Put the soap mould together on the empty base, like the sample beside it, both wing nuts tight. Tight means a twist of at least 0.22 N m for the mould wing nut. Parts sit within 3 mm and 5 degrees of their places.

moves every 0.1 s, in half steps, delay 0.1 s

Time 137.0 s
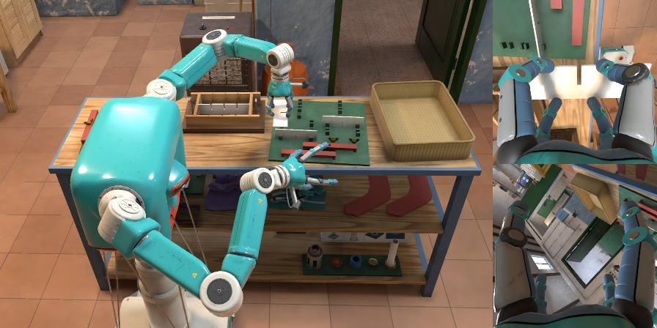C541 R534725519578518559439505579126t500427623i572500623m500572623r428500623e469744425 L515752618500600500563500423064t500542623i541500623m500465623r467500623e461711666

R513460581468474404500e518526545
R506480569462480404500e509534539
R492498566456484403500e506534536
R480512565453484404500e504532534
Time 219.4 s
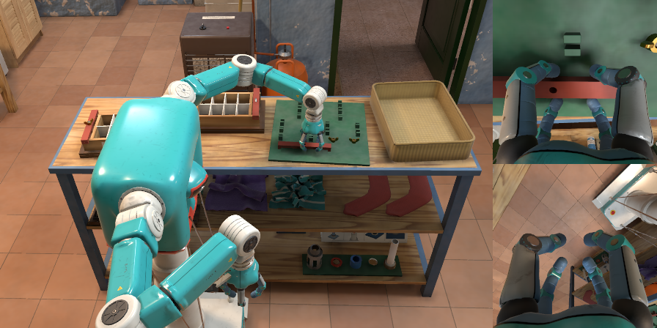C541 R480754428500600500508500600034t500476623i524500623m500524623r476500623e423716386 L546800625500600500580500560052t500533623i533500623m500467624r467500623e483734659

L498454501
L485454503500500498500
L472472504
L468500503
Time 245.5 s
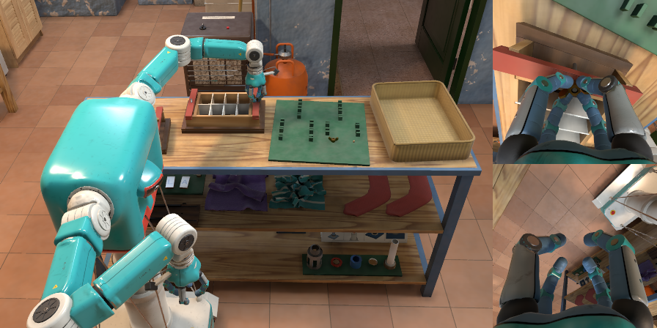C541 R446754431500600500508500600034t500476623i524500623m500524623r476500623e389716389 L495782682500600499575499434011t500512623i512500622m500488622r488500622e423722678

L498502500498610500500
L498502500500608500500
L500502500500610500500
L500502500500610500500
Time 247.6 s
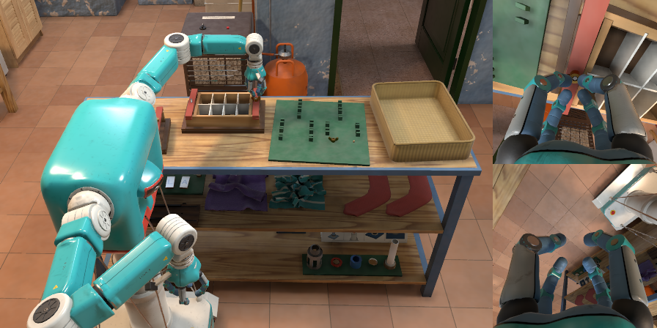C541 R446754431500600500508500600034t500476623i524500623m500524623r476500623e389716389 L495775682501600499455499411015t500514623i514500623m500485623r486500623e422719678

L500498500500388500500i501500500
L498496500500388500500
L498498500500390500500
L500498500500390500500
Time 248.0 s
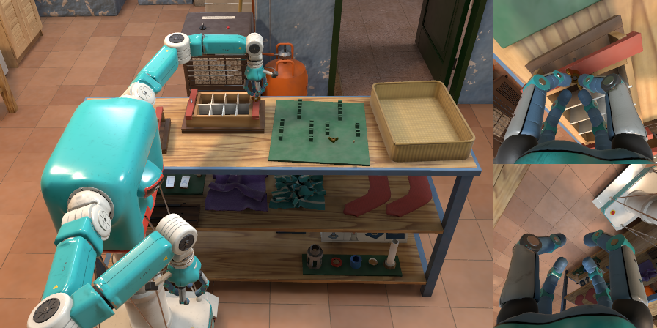C541 R446754431500600500508500600034t500476623i524500623m500524623r476500623e389716389 L495774682500600499536499407017t500515623i515500623m500485623r485500623e422719678

L500498500500390500500
L498496500500388500500
L498498500500388502500
L500498500500390502500
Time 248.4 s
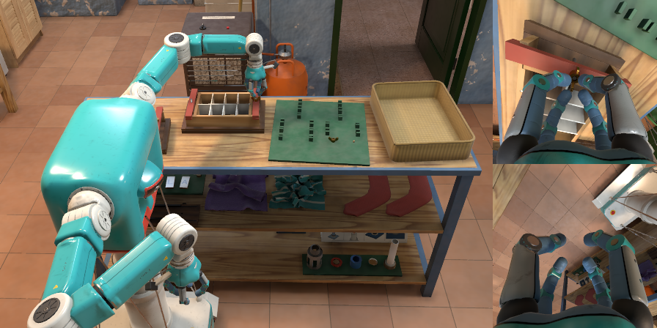C541 R446754431500600500508500600034t500476623i524500623m500524623r476500623e389716389 L495774682501600499593499464017t500515623i515500623m500485623r485500623e422719678

L500498500501390502500
L498498500502390500500
L498498500500388500500
L498498501500388500500
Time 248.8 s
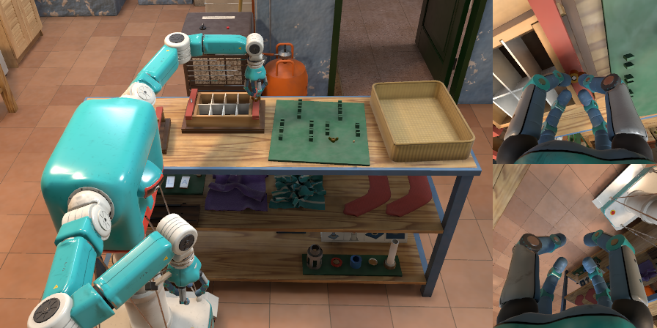C541 R446754431500600500508500600034t500476623i524500623m500524623r476500623e389716389 L495775682501600499585500553017t500515623i515500623m500485623r485500623e422719678

L500498500500390500500
L500498500500390500500e498492500
L498498500500388502500
L498496500500388502500
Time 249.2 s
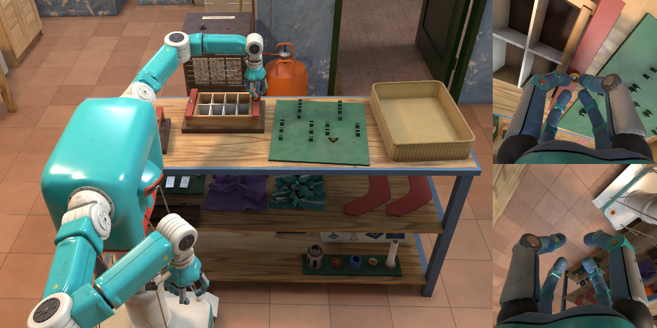C541 R446754431500600500508500600034t500476623i524500623m500524623r476500623e389716389 L495775682501600499528501596017t500515623i515500623m500485623r485500623e422718678

L498498500500390502500
L500496500500388500500
L500498500500388500500
L498498500500390500500
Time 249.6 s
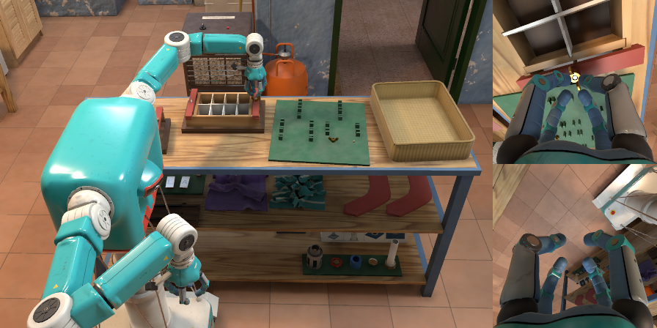C541 R446754431500600500508500600034t500476623i524500623m500524623r476500623e389716389 L495775682501600499439501580017t500515623i515500623m500485623r485500623e422717678

L498510500500424500500
L500530500500482500500
L500534500500540500500
L500516502500582500500
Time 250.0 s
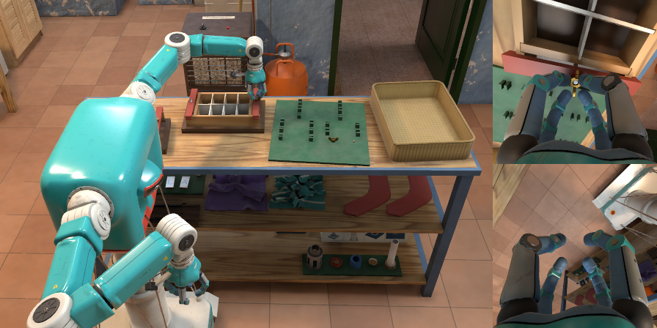C541 R446754431500600500508500600034t500476623i524500623m500524623r476500623e389716389 L496779682501600499421501561017t500515623i515500623m500485623r485500623e422718678

L498502501500604500500
L498496500500610498500
L498498500500612498500
L498498500500612500500
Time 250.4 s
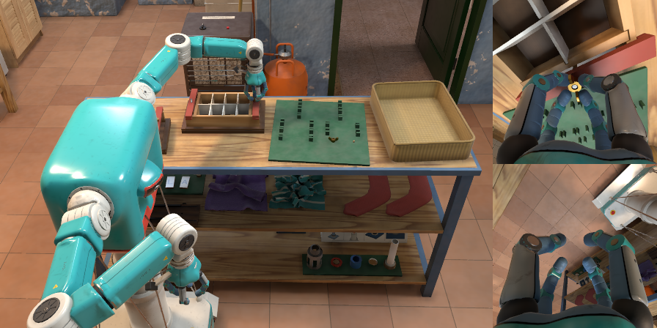C541 R446754431500600500508500600034t500476623i524500623m500524623r476500623e389716389 L495780682501600499496501600017t500515623i516500623m500485623r484500623e422720678

L498498500500612500500
L500498500500610500500
L500498500500612498500
L500498500500612498500
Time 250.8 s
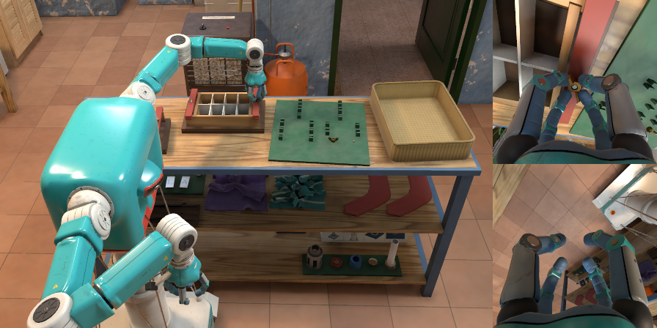C541 R446754431500600500508500600034t500476623i524500623m500524623r476500623e389716389 L495780682500600499571500571017t500515623i516500623m500485623r484500623e423721678

L500496502500610500500
L500498500500610500500r500500501
L500498500499612498500
L500498500499612498500e498494500
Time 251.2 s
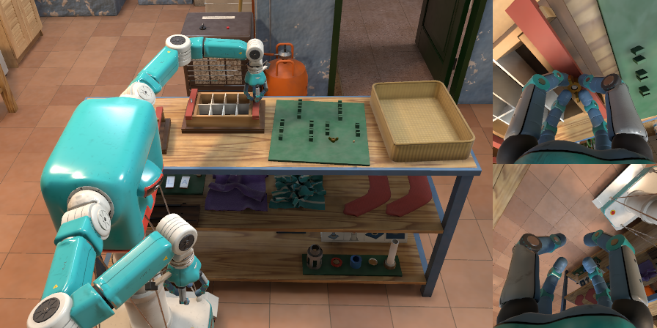C541 R446754431500600500508500600034t500476623i524500623m500524623r476500623e389716389 L495780682500600499600499495017t500515623i516500623m500485623r484500624e423721679

L500498500500612500500i500500501
L500498500500612500500
L500498500500612500500r501500499
L500498500500610498500
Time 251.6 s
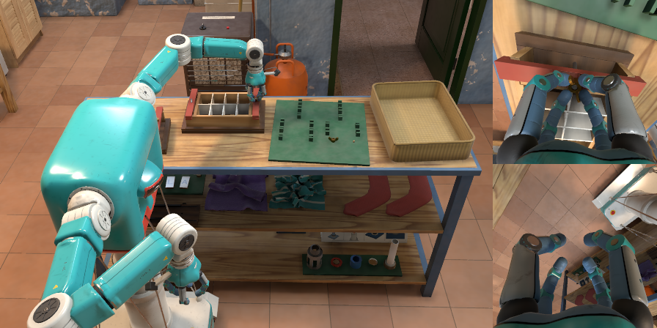C541 R446754431500600500508500600034t500476623i524500623m500524623r476500623e389716389 L495780682500600499571499430017t500515623i516500624m500485623r484500624e423720678

L498498500499610498500
L498498500498612500500r501500499
L500498500500612500500
L500498500500612500500i500500499
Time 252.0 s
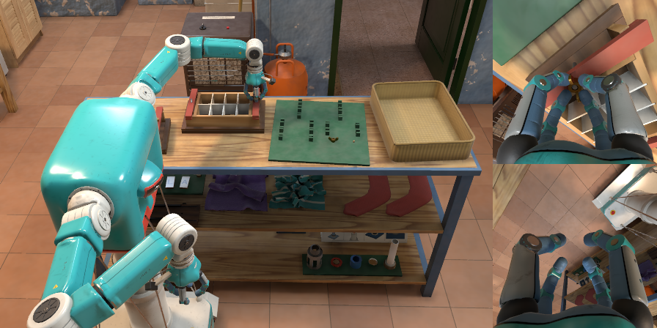C541 R446754431500600500508500600034t500476623i524500623m500524623r476500623e389716389 L495780682501600499497499400017t500515623i516500624m500485623r484500623e422721679

L498498500500612500500r502500499
L498498500500610498500
L500486500500578498500
L500464500500518500500
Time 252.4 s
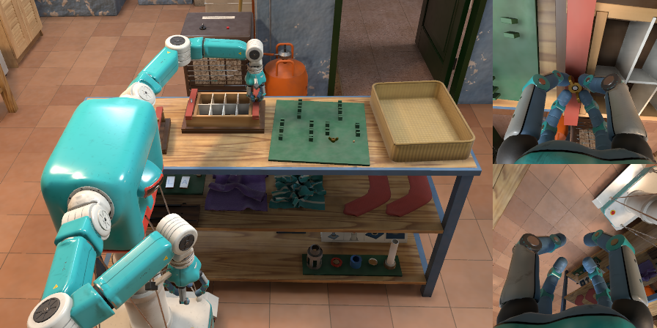C541 R446754431500600500508500600034t500476623i524500623m500524623r476500623e389716389 L495780682501600499426500433017t500515623i516500623m500485623r484500623e422722679

L500460500500460500500r502500499
L498476500500418500500r502500499
L498492501500396502500r500500501
L498498501500390502500
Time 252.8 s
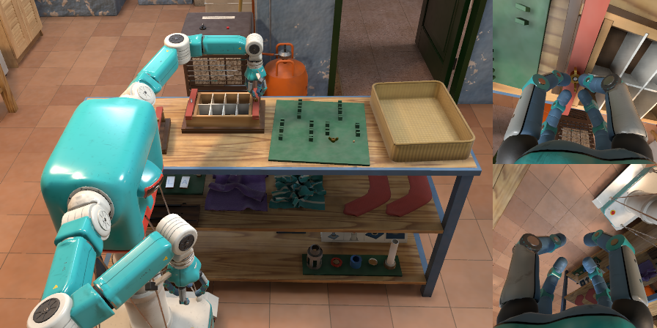C541 R446754431500600500508500600034t500476623i524500623m500524623r476500623e389716389 L495775682500600499464499407017t500515623i516500623m500485623r485500623e422720678

L500500500500388500500
L500498500500388500500
L498498501500390502500
L498498500500390502500
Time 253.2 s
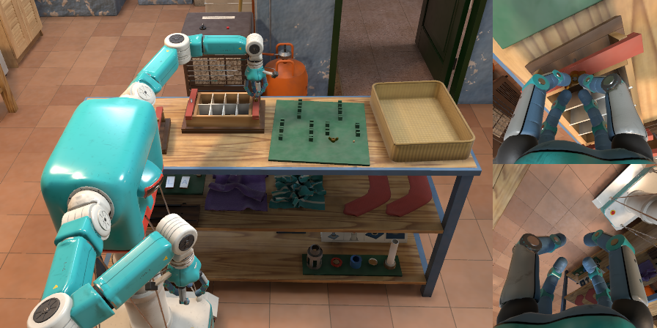C541 R446754431500600500508500600034t500476623i524500623m500524623r476500623e389716389 L495775682501600499536498407017t500515623i516500623m500485623r485500624e422720678

L498498500502388500500
L498498500502388500500
L498496500500390500500e500494500
L500496500500390500500
